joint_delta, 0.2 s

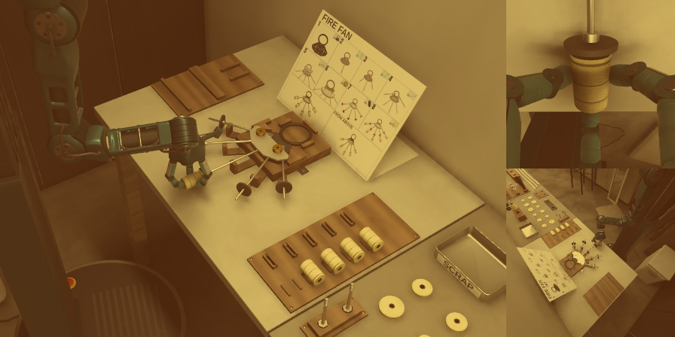R joints 16 -12 115 41 -102 95, 317 7 46, 1 0 -100, -21 -98 0, 35, tips 0 -26 152, 23 13 152, -23 13 152. Torso joints 739. Base. Camera 130 -1201 1324, 20 67 -71, 96 -27 1

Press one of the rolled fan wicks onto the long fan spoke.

R493509492500504506485t500509497i490491495m509495497 B500500500
